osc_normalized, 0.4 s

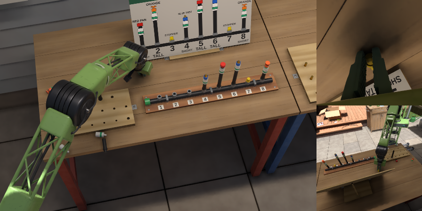R 1161 -139 -4, 27 -2 -96, 5 100 0, 13. Base. Camera 92 -615 1736, 47 18 -87, 33 -94 -1

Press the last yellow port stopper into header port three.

[-0.001, -0.001, 0.091, 0.000, 0.000, 0.000, 0.99, 0.000, 0.000, 0.000]
